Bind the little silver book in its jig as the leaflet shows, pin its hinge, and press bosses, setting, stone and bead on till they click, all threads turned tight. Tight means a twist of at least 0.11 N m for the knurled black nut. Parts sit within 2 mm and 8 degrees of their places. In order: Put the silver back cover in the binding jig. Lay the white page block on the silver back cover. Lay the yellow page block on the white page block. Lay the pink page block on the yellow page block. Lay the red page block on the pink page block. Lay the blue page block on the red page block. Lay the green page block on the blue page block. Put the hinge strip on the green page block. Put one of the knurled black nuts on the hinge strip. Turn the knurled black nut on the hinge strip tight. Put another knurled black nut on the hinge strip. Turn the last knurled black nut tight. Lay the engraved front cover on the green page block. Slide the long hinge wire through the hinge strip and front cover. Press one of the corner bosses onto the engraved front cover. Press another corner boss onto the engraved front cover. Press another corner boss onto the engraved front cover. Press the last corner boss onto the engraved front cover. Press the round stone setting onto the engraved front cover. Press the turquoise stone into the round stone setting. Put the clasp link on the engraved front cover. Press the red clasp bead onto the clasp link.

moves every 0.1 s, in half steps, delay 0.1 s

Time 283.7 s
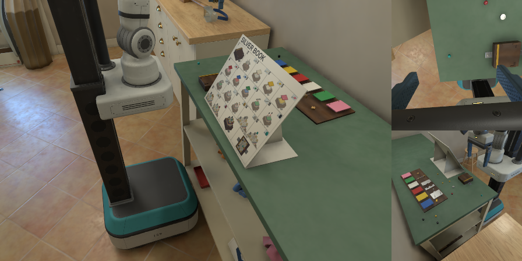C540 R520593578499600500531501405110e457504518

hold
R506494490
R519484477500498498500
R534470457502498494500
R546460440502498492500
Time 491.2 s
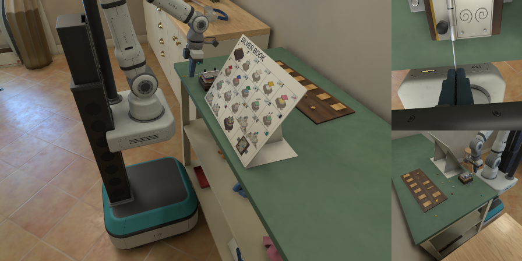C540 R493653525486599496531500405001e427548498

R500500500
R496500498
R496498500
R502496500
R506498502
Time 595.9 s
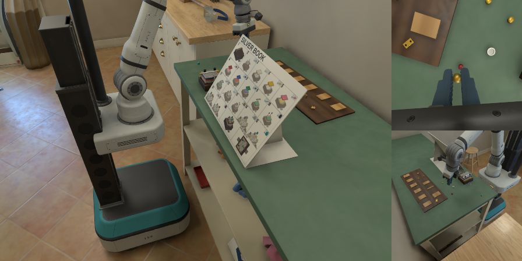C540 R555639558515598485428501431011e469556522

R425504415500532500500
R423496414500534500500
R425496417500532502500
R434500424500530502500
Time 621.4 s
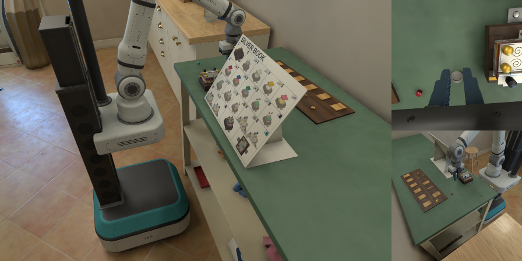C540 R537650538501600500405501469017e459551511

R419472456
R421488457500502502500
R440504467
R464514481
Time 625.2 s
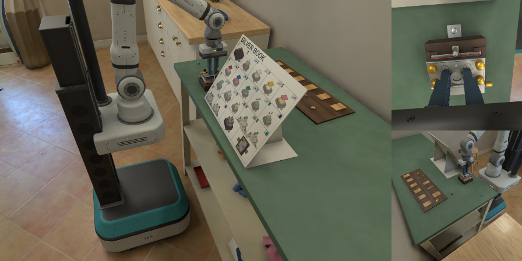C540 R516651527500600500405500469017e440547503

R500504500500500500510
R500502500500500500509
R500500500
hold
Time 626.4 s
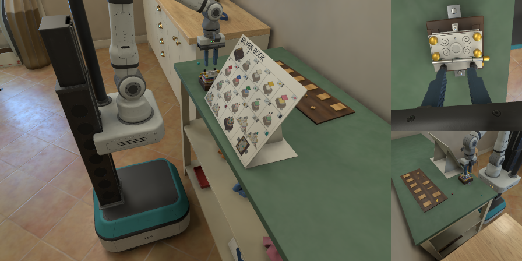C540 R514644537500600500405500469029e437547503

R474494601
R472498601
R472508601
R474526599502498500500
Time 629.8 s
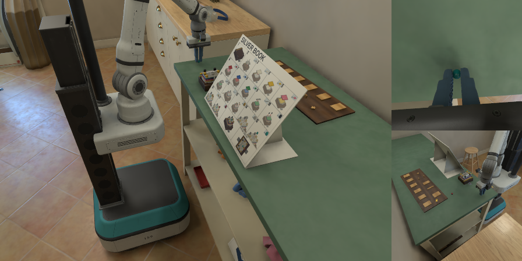C540 R501660580500600500405500468011e450551522

R524430417
R528442405
R529466397498502500500
R529486393
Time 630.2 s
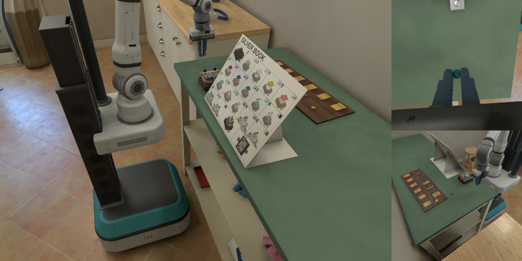C540 R506646564500600501405500468011e442548510

R530492389
R532490389
R529492397
R525498411
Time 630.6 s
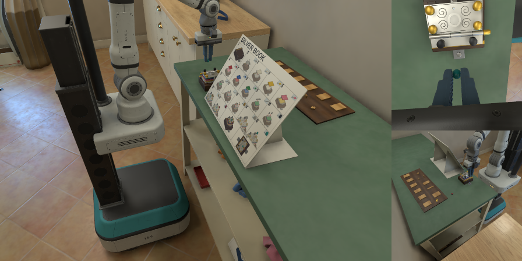C540 R512643542500600501405500469011e437547504

R517508438
R509516467
R504516488498500502500
R503510496
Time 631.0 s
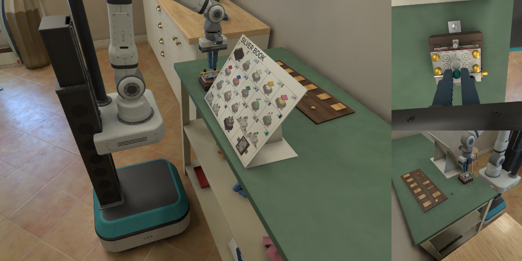C540 R516644528500600501405500469011e436547502

hold
hold
hold
R500508500
R500516500
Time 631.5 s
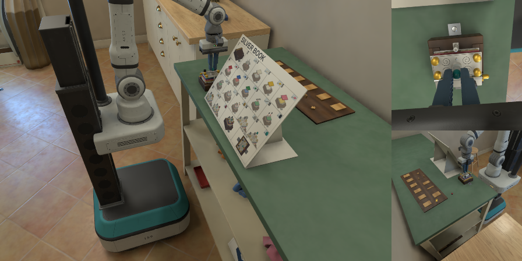C540 R516646528499600500405499469011e438547503

R500518500
R500512500
R500506500
hold
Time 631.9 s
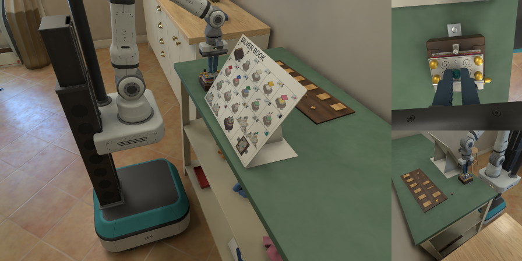C540 R516649528499600500405499469011e439547503

hold
R500506500
R500508498
R500512498
R500514498
R500512500
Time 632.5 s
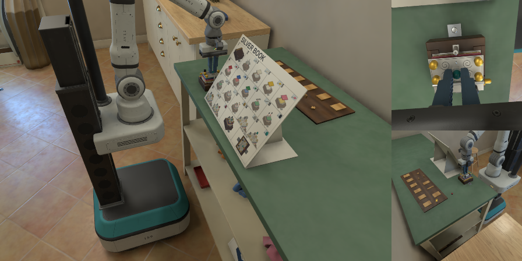C540 R516649528500600500405500469011e439547503

R500510500
R500504500
R500498500
R500494500
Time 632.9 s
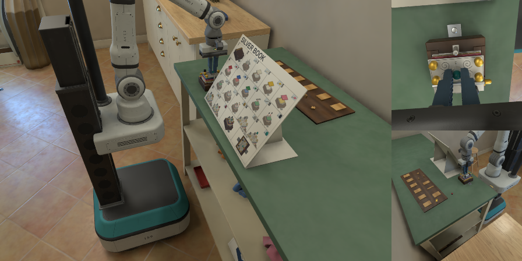C540 R516649528499600500405499469011e439547503

R500492500
hold
hold
hold
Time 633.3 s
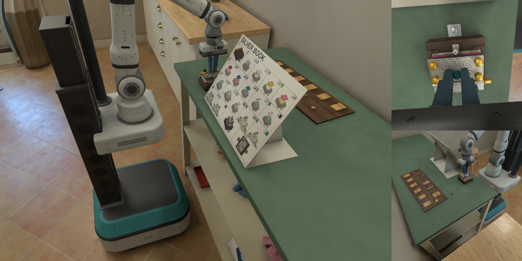C540 R516649528499600500405499469011e439547503

R500500500
R500502500500500498510
hold
hold
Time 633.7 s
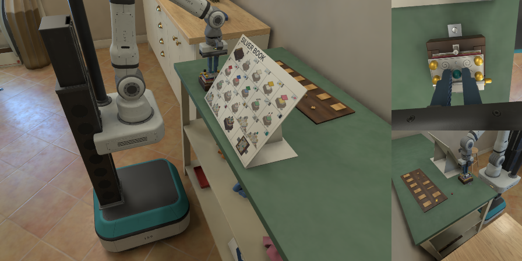C540 R517649528500600500405500469018e439547503

hold
R500498500
R502482500
R509466505500502500503
R533466521500508500500
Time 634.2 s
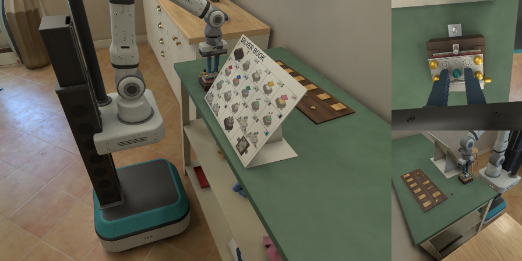C540 R517648528500600500405500469021e438547503

R559480541500514500505
R583496556500518502500
R592506564500520500503
R596506564500520500500
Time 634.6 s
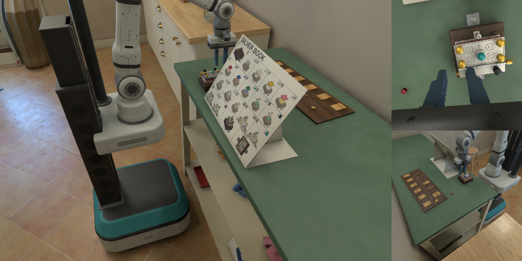C540 R528643535500600500402500478027e448548507

R598502564500520498500
R598496562500522498500
R598492564500522498500
R598496562502522498500
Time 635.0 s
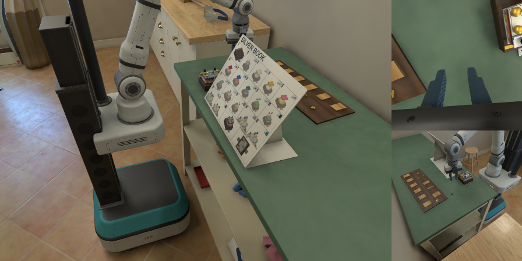C540 R548643549499600499400499493030e468555516

R598506562502522498500
R597524560500522498500
R593538560500522498500
R582548552500520498500
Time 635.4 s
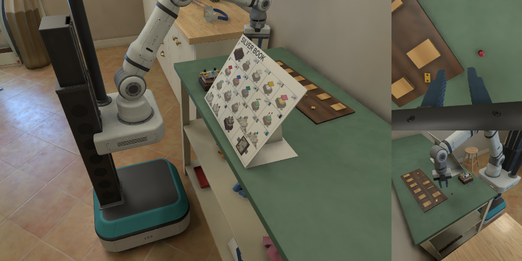C540 R569644562499600500400499509030e487567525

R565550541500516498500
R541544526502510498500
R520532513
R508518503500502498500
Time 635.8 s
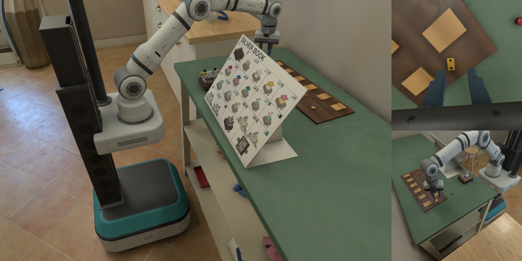C540 R583654571499600500402500521030e500581533

hold
R500502500
hold
hold
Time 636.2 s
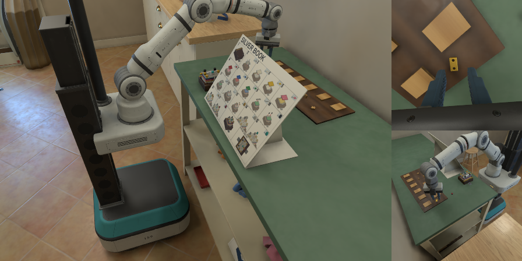C540 R584657572500600500402500522030e501583533

R503514494500500500497
R505526491500500500496
R503532490
R501528494
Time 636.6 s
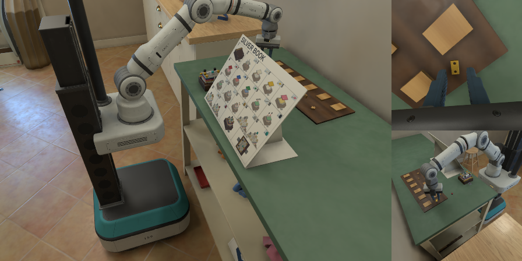C540 R584659571500600500402500522026e502583533

R500518498
R500510500
hold
hold
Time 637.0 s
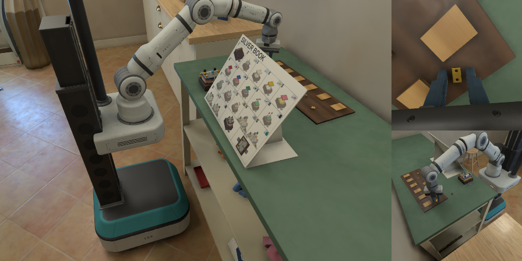C540 R585664570500600500402500522026e502584533

R500500500
hold
R500500500500500500474
hold
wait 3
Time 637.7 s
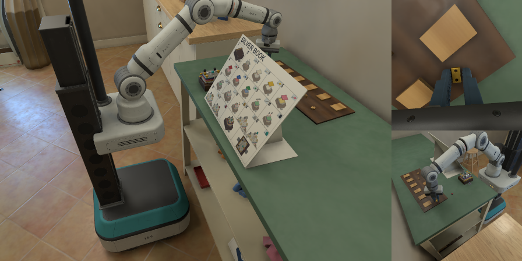C540 R584664570500600500402500522012e502584533

hold
R500496500
R498480498
R495460495500498500500
R476442482500494500500
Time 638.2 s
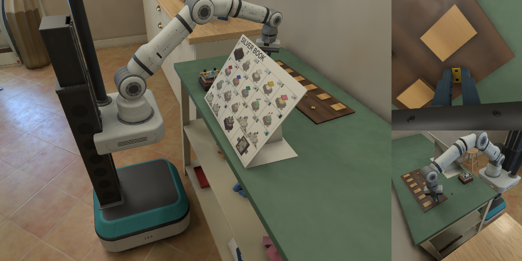C540 R584662570500600500402500522012e502584533

R456434468500488500500
R438434455500484500500
R428442449500482502500
R421454446500480502500
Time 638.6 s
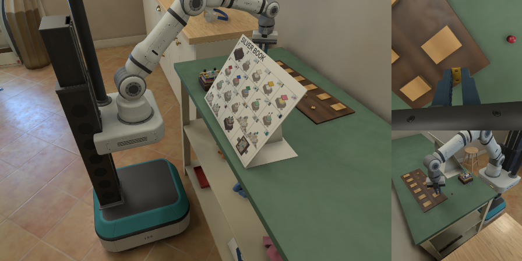C540 R576650564501600500401501514012e493573528

R417464442500480502500
R414480439500480502500
R414496437500480502500
R412506439500482502500
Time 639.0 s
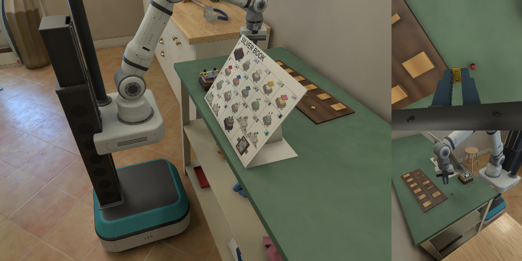C540 R559642552500600500400500500012e476559519

R412508439500482502500
R412506437498482502500
R414500437498482500500
R414494437500482500500
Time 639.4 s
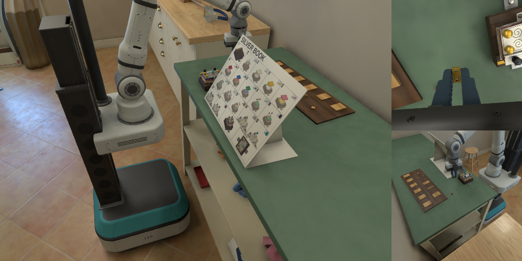C540 R541644539500600500401500486012e460551510

R414492439500480502500
R425500447500482502500
R439508457500486502500
R463514473
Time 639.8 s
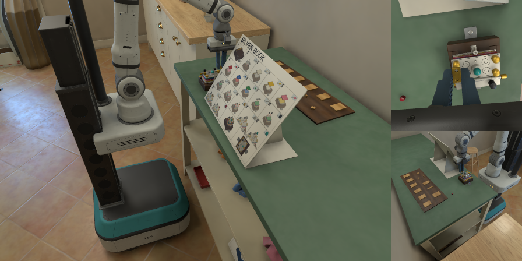C540 R523644526500600501404501473012e442547504

R482516487
R495512495498498500500
R498506498
R500502500500500500500
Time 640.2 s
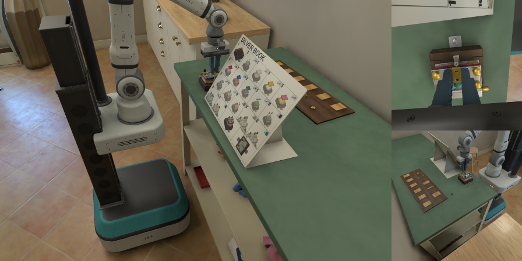C540 R518647522500600500405500469012e438547502

hold
hold
R500498500
R500500500
R502510500500506500500
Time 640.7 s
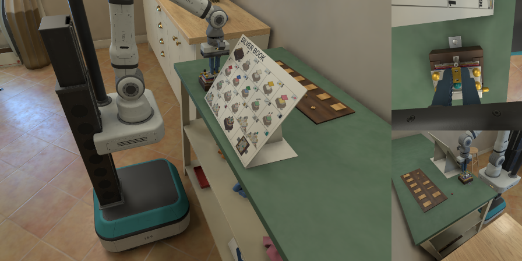C540 R518647522500600500405500469012e438547502

R502518500500512500500
R500520500
R500516500
R500510500500496500500
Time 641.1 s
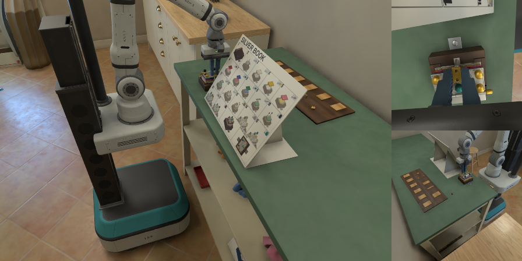C540 R518650522500600500403500475012e440547503

R500506500500492500500
R500502500500492500500
hold
hold
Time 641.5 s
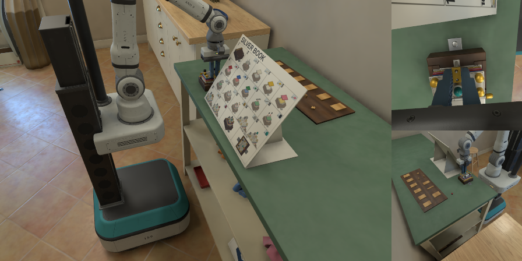C540 R518652522500600500404500471012e441547503

hold
R500500500500500500510
R500500500500500500508
hold
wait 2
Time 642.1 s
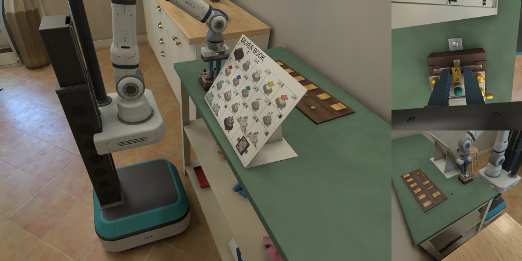C540 R518652522500600500405500470020e441547503

hold
R500488500
R500470500
R505460507500500500503
R516462518
